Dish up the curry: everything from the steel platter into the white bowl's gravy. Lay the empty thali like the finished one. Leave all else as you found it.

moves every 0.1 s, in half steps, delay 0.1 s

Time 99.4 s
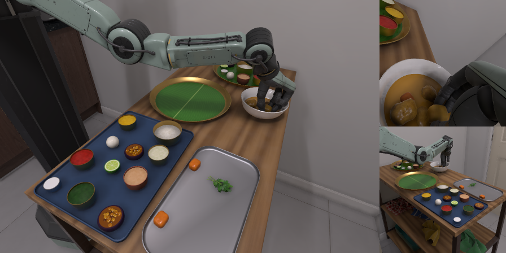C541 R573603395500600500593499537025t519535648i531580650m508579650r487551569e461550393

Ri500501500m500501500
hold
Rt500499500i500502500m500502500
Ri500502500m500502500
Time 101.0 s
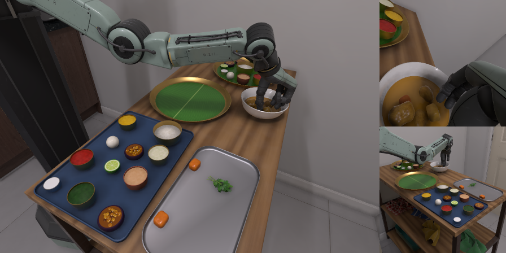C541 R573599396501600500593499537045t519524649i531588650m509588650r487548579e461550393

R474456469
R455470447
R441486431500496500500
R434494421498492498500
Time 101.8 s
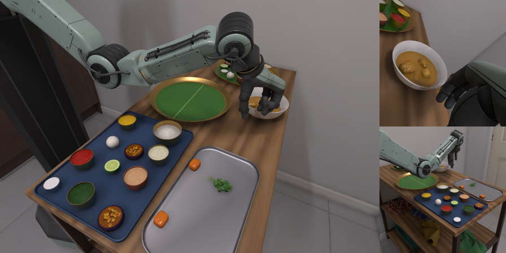C541 R550590369504600497590498544045t519524649i531588650m509588650r487549579e449563382

R432502418496488498500
R432502420496488498500
R430502420496488500500
R432502418496488500500
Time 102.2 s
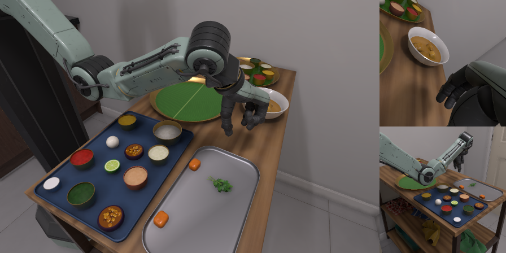C541 R535590351506600494585498552045t519524649i531588650m509588650r487549579e441568373

R432502418498488498500
R432502418496488498500
R432500420496488500500
R432500420496488500500
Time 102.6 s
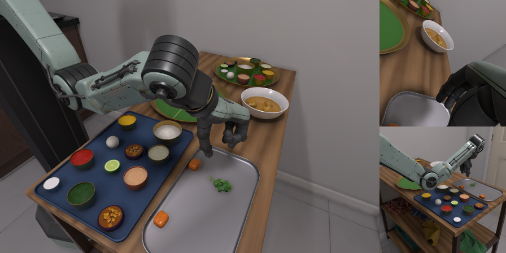C541 R520591333508599492580498560045t519524649i531588650m509588650r487549579e433570364

R432500420496488498500
R432502420496488498500
R432502422496490498500
R432502422496490498500
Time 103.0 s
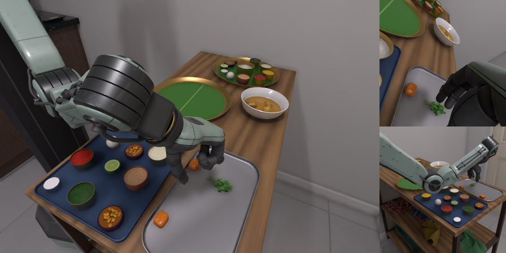C541 R505591315511599490574499567045t519524649i531588650m509588650r487549579e426569355

R434506423496490498500
R437512425498492500500
R450520439498496500500
R469526463
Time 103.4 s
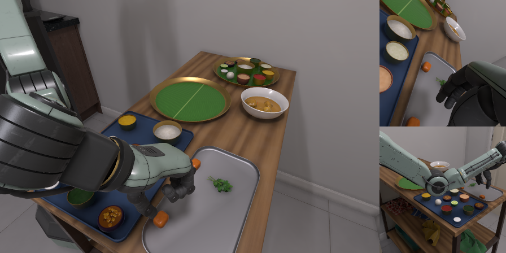C541 R491593299513598489569499572045t519524649i531588650m509588650r487549579e420566346

R486522484
R496510497
hold
hold
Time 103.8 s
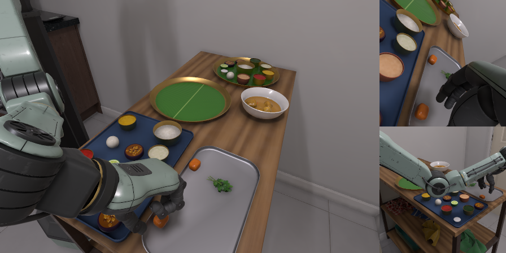C541 R488596295513598488569499572045t519524649i531588650m509588650r487549579e417566344

R506512513
R509528527500500502500
R509544525
R506550517498498500500
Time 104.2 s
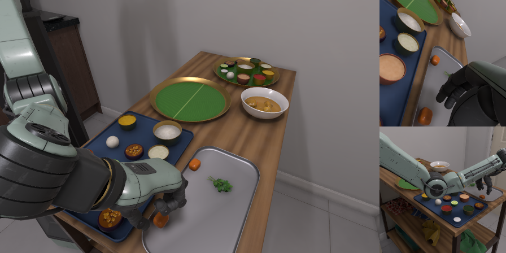C541 R489601299512599488569500572045t519524649i531588650m509588650r487549579e417568346

R501546508
R500532502500500500500
R500516500
hold
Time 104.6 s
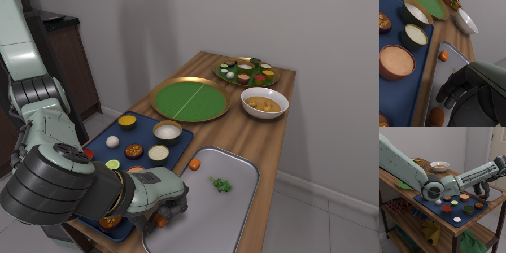C541 R489609300512599488569500572045t519524649i531588650m509588650r487549579e416571349

hold
Rt500502500i500498500m500498500
Rt500505500i500495500m500495500
Ri500495500m500495500
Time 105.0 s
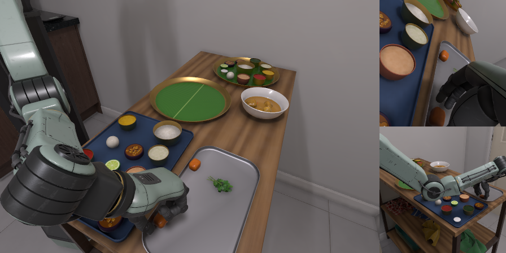C541 R489609300512599488569500572043t519525649i531587650m508587650r487549579e416571349

Rt500505500i500495500m500495500
Rt500504500i500495500m500495500
Rt500504500i500495500m500495500
Rt500504500i500495500m500494500
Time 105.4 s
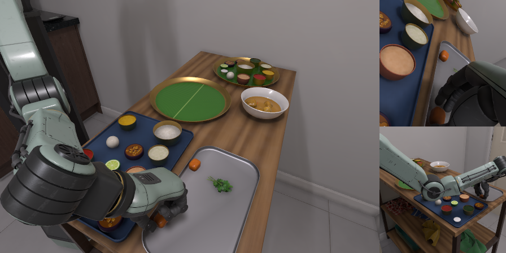C541 R489609300512599488569500572030t519531649i531580650m508580650r487549579e416571349

Rt500504500i500495500m500494500
R500502500t500499500i500494500m500499500
Rt500504499i500499499m500498499
Rt501508498i499498499m499497498r500500497
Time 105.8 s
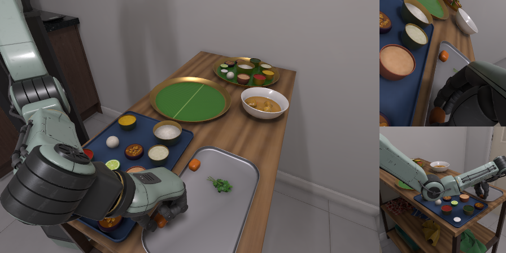C541 R489609300512598488569500572026t519531649i531576650m509576650r487549579e416571349

Ri499499499r500500496
R500498500t501508499i499497500m500497499
R500480502r500500497
R505460505r500500497
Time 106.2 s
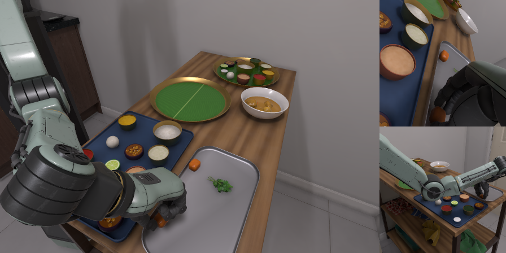C541 R489609300512599488569500572024t520534649i530577650m508576650r487549576e416571349

R517440520500502500500m500496499r500500497
R527430539500504500500r500501497
R541438559500508500500
R553458576500514500500t500506498r500501498
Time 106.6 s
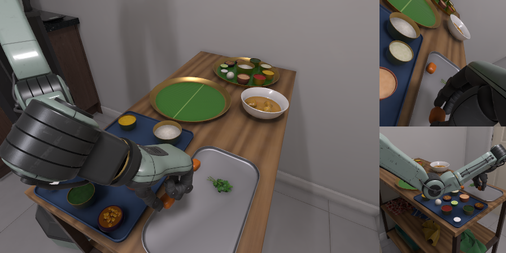C541 R494596306512598487571500571023t520534649i530577651m508576650r487549572e419570350

R561478585500518500500
R563490585502522500500r500501498
R561496587502522500500
R561498587500522500500
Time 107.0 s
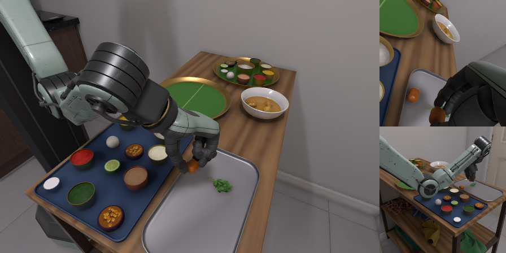C541 R507591325510599486581501559023t520534648i530577651m508575650r487550569e424574360

R561500587500522498500
R561500587500520498500
R561500585500520498500
R561500585500522498500
